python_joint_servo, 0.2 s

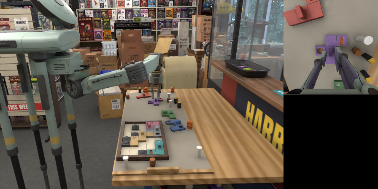R joints 30 107 -86 106 -73 89 -14, 659 202 59, 0 0 -100, 100 2 0, 24. Torso joints 618. Base. Camera 564 -1132 550, 0 94 -34, 100 -1 -2
arm.servo_j([0.520, 1.863, -1.509, 1.851, -1.275, 1.547, -0.252])
arm.gripper.move(0.024)
torso.move(0.618)
base.move(0.000, 0.000, 0.000)

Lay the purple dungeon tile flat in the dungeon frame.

arm.servo_j([0.519, 1.849, -1.530, 1.862, -1.295, 1.529, -0.246])
arm.gripper.move(0.000)
